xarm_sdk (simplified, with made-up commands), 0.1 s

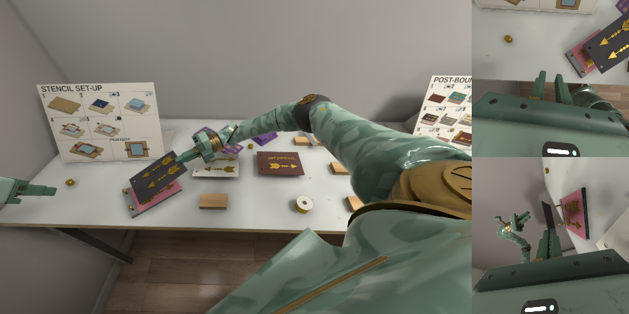R 560 -105 98, 14 97 -19, 0 -19 -98, 1. L 584 222 170, 34 -33 -88, -70 -71 0, 19. Base. Head -34 47. Camera 128 -45 537, 56 -38 -73, -57 -83 0
right.set_servo_cartesian([560.3, -105.1, 97.7, -100.7, -1.6, -7.7])
right.set_gripper_position(11)
left.set_servo_cartesian([583.6, 221.9, 170.0, -179.8, -28.3, -44.5])
left.set_gripper_position(149)
base.move(0.0, 0.0, 0.0)
head.move(-34.4, 47.2)

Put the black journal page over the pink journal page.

right.set_servo_cartesian([564.4, -92.6, 88.4, -101.0, -1.9, -8.1])
right.set_gripper_position(0)
left.set_servo_cartesian([583.1, 221.6, 170.4, -179.8, -28.3, -44.5])
base.move(0.0, 0.1, 0.0)
